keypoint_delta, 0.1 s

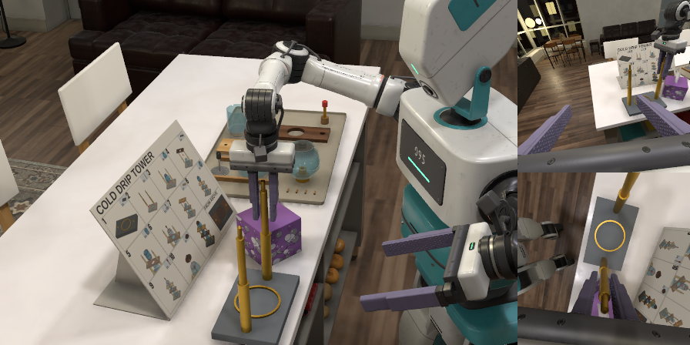R -23 857 1253, 0 100 0, -98 0 17, 25. L 160 706 855, -84 42 34, 37 0 93, 128. Base. Camera 1055, -2 52 86, 100 4 0

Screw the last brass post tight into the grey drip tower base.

R500500500499500521501500479 L500500500500500500500500500
